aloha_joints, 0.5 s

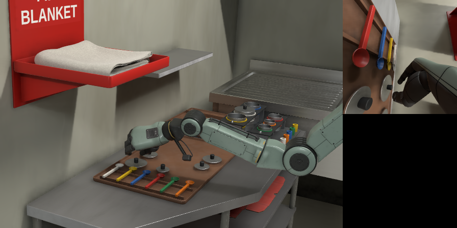R joints -72 34 73 -11 -44 -47, 377 747 55, 71 28 -64, -29 95 10, 14, tips 20 33 149, 21 79 150, 8 53 89, -14 48 80. Torso joints 545. Base. Camera -1286 713 716, 95 -5 -30, -3 -100 5
[-1.261, 0.588, 1.276, -0.192, -0.775, -0.819, 0.12, 0.020, 0.033, 0.149, 0.021, 0.079, 0.150, 0.008, 0.053, 0.089, -0.014, 0.048, 0.080, 0.545, 0.000, 0.000, 0.000]

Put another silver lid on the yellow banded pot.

[-1.260, 0.578, 1.241, -0.199, -0.730, -0.808, 0.12, 0.020, 0.032, 0.149, 0.020, 0.079, 0.150, 0.008, 0.053, 0.089, -0.014, 0.048, 0.079, 0.545, 0.000, 0.000, 0.000]
